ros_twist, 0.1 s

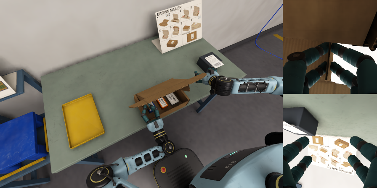R 513 -290 941, 73 -36 -58, 31 93 -19, 64, tips 19 -40 131, 19 40 131, -19 40 131, -19 -40 131. L 470 119 946, 99 -5 16, 6 99 -8, 0, tips 18 7 129, 19 -5 131, -19 -6 130, -19 6 130. Base. Camera 226 251 1561, 46 -20 -87, -44 -90 -3

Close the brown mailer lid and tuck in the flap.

right_twist: {linear: {x: 0.006, y: -0.009, z: 0.088}, angular: {x: 0.74, y: 1.02, z: 0.36}}
right_gripper: {position: 0.064}
right_thumb: {thumb_x: 0.000, thumb_y: 0.000, thumb_z: 0.000}
right_index: {index_x: 0.000, index_y: 0.000, index_z: 0.000}
right_middle: {middle_x: 0.000, middle_y: 0.000, middle_z: 0.000}
right_ring: {ring_x: 0.000, ring_y: 0.000, ring_z: 0.000}
left_twist: {linear: {x: 0.000, y: 0.000, z: 0.000}, angular: {x: 0.00, y: 0.00, z: 0.00}}
left_gripper: {position: 0.000}
left_thumb: {thumb_x: 0.000, thumb_y: 0.002, thumb_z: 0.011}
left_index: {index_x: 0.000, index_y: 0.000, index_z: 0.000}
left_middle: {middle_x: 0.000, middle_y: 0.010, middle_z: -0.010}
left_ring: {ring_x: 0.000, ring_y: 0.000, ring_z: 0.000}
cmd_vel: {linear: {x: 0.000, y: 0.000}, angular: {z: 0.00}}
